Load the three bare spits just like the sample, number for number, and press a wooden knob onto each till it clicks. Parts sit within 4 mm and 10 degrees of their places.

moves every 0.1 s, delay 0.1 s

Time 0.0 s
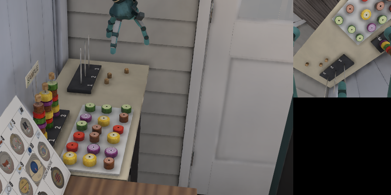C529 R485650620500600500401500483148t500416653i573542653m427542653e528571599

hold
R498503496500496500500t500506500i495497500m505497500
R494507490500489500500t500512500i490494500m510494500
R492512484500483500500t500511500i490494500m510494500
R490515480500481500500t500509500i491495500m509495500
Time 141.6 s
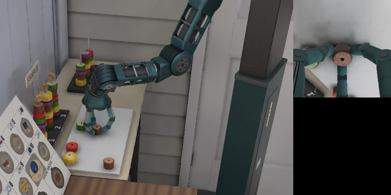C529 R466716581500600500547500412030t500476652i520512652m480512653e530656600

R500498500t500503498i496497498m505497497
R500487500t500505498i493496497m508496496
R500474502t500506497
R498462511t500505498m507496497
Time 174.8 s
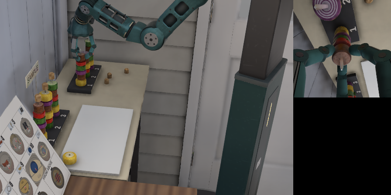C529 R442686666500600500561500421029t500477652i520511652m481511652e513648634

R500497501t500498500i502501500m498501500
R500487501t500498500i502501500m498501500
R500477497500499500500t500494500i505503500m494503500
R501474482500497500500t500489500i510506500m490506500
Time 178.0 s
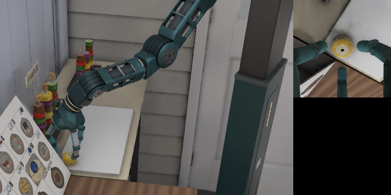C529 R449708538500600500600500500058t500463652i532519652m468519653e516641581

hold
R500509500t500504500i496498500m505497500
R500517501
R500518501t500504500i496498500
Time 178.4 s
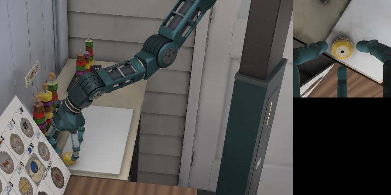C529 R449712538500600500600500500052t500465652i530517652m471517653e516640580

R500514500t500504500i496498500m505497500
Rt500504500i496498500m505497500
R500502500t500504500i496498500
Rt500504500i496498500m505497500
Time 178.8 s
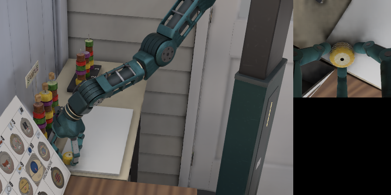C529 R449716538500600500600500499041t500470652i526515652m476514653e515639579

Rt500504500i496498500m505497500
Rt500499500i499500500m501499499
Rt500503499i495497498m505497497
R500498500t500505498i493496497m507496496
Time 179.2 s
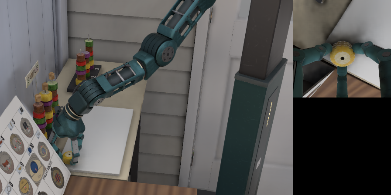C529 R449716538500600500600500499039t500471652i525514653m477513652e515639579

R500488500m507496497
R500475502
R500464511500502500500
R500460523500504499500
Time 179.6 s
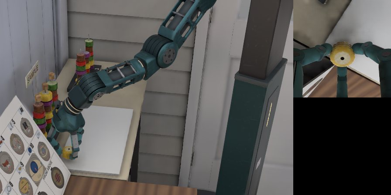C529 R449707540499600500600501498037t500472652i524514652m478513652e517642582

R499462536500506499500
R499468545500507500500
R499474551500509500500
R499477552501510499500
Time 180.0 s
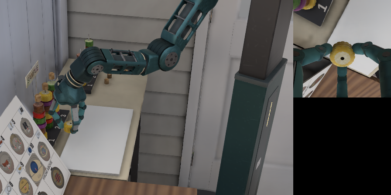C529 R448693557499600499599500488037t500472652i524514652m478513652e520648592

R499479553501511499500
R498481553501511500500
R498483554500512500500
R499484554500513500500
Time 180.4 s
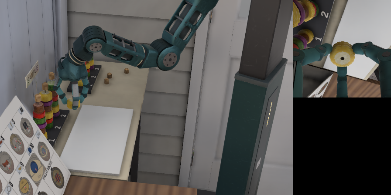C529 R447685579500600499596500472037t500472652i524514652m478513652e520651600

R499485555501514499500
R499486555501514499500
R498486555501514500500
R499487555501514500500
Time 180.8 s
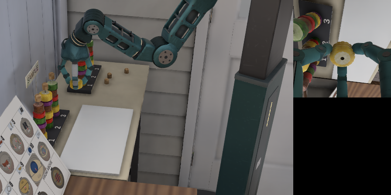C529 R447679602500600500589500454037t500472652i524514652m478513652e519652609

R499488555501514500500
R498488555500514500500
R498489555500514500500
R499490555501515500500
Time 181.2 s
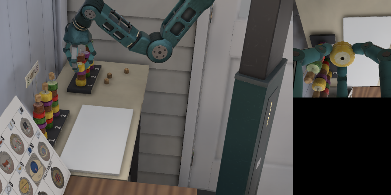C529 R446674626500600499577500437037t500472652i524514652m478513652e515651617

R499492555501514500500
R499492556501514500500i494495497m505497498
R499493556500513500500
R499493556500512500500
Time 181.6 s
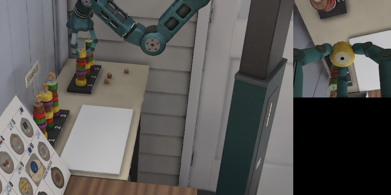C529 R445671649500600500563500422037t500472652i524514652m478513652e511648627

R499495556501512500500
R499497556501511500500
R498500555501510500500
R498502553500508500500
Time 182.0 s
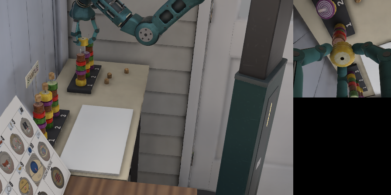C529 R444669672500600500550500413037t500472652i524514652m478513652e507643638

R499504543500506500500
R500505531501504501500i494495498
R500503515501502501500
Ri494495498
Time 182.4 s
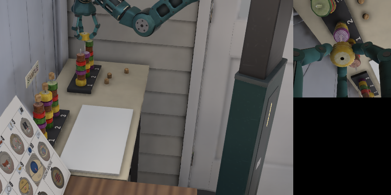C529 R443671686500600500544500410037t500472652i524514652m478513652e506639644

Ri494495498
R500500499i494495498
R500501500i494495498
R500504500i494495498
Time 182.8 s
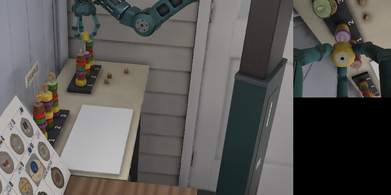C529 R443671686500600500544500410037t500472652i524514652m478513652e506639644

R501508500i494495497
R501511500i494495497
R500514500i494495497
R500521500i494495498m505497499
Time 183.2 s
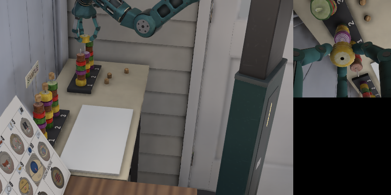C529 R444675686500600500544500410037t500472652i524514652m478513652e507640644

R500527500i494495498
R500525500i494495498
R500518500i494495497
R501510500t500504499i495495498m504498499
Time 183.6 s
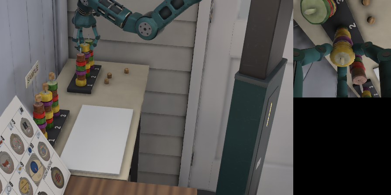C529 R443685686500600500544500410038t500472652i524514652m478513653e509643643

Rt500503499i496496498m503498499
R500500500i496496499
Ri496496499
Rt500502499i497497499m503499499
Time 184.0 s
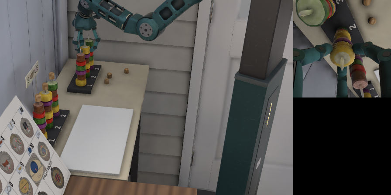C529 R444686686500600500544500410038t500472652i524514652m478513653e510643643

Rt500501500i499499500m501500500
R500500500t500499500i500500499m499500500
Rt500499500i501501500m499501500
R501498501t500498500i502501500m498501500
R501490501t500497500i502501500m498501500
R501480501t500494500i505503500m494504500
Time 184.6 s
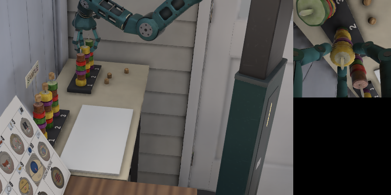C529 R444686686500600500544500410042t500470652i526515652m476514653e510643643

R500474501m493504500
R500475500
R500484500
hold
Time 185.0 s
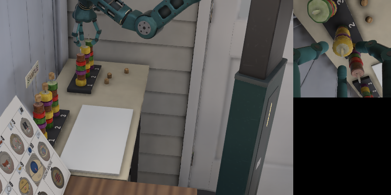C529 R444676687500600500544500410054t500464652i530518652m469518653e508641644

hold
hold
R507494498t500505500i496498500m505497499
R516490496t500510500
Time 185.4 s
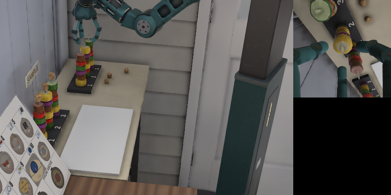C529 R445674686500600500544500410053t500465652i530517652m469518653e508641644

R528500493t500506500i496498500m505497499
R536516490t500504500i496498500m504498500
R536531490t500502500i496498500m504498500
R530540492i496498500m504498500
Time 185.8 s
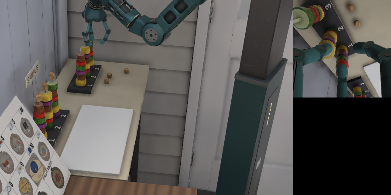C529 R458679683499600500544500410040t500473652i525515652m475514652e519650640

R523546495t500503500i497498499m503498499
R517549496t500501500i499499500m501499500
R512551497t500502499i497498499m503498499
R509549498t500505499i493496498m507496498
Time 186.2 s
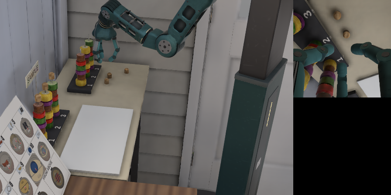C529 R465700681500600500544500410034t500475652i523513652m478513652e530656635

R506539499t500499501i500500501m500500501
R504527499t500498501i502501501m498501501
R502514500
R501505500500499500500
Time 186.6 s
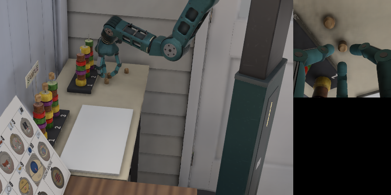C529 R468712681500600500544500410033t500475652i522513652m479512652e533658634

hold
hold
R499506500t500503500i498499500m502499500
R500513500t500505500i496498500m504498500
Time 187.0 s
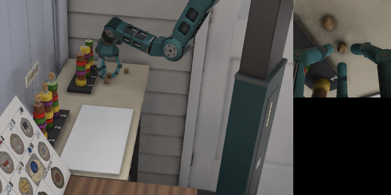C529 R467713681500600500545500411034t500475652i522513652m478513652e533658634

R500515500t500505500
R500512500t500505500i496498500m504498500
R500506500t500505500i496498500m504498500
R500502500t500505500i496498500m504498500
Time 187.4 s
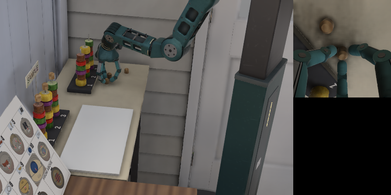C529 R467718681500600500545500411022t500482652i518510652m483510652e533658634

Rt500505500i496497500m504498500
Rt500505500i496497500m504498500
Rt500501499i498499499m502499499
Rt500504498i494497497m506497497
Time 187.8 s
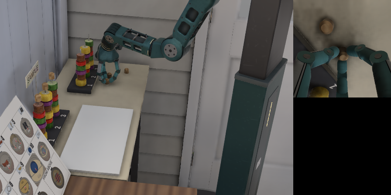C529 R467718681500600500545500411017t500485653i515509653m485509653e533658634

R500498500t500505497i493496496m507496496
R500487500
R499473500
R497458499
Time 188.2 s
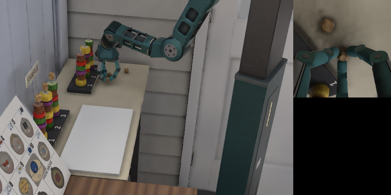C529 R467713681500600500545500411015t500485652i515509652m486508652e533658634

R494448497
R488444493
R482445490
R476449487500501499500
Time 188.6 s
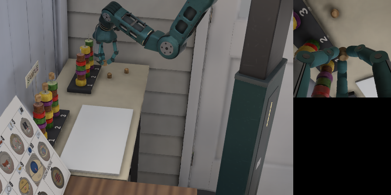C529 R463690678500600500545500411015t500485652i515509652m486508652e527655635

R471453484
R464460481
R461467480
R465480482
